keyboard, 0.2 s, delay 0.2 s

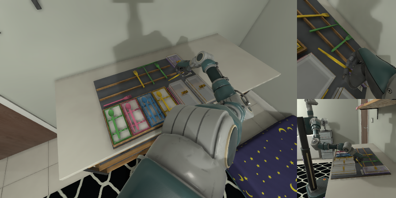R 216 603 626, -4 100 4, -63 -5 77, 0, tips 17 37 106, 19 54 107, 7 45 64, -10 41 58, -22 41 52. Base. Head -56 55. Camera 657, 0 82 57, 100 0 0

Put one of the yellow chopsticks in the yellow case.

> r11
